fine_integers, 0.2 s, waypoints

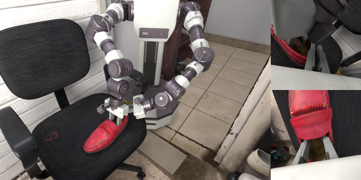R 637 -184 500, 14 -10 -99, -57 -82 0, 36. L 576 -174 543, 1 -94 -35, -97 -10 24, 8. Camera 1163 -66 1119, -80 -3 -60, -5 100 2
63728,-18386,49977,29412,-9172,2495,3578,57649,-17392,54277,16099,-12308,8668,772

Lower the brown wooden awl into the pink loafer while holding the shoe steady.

63753,-18385,49973,29405,-9180,2518,4364,57478,-17345,53991,16126,-12331,8591,836
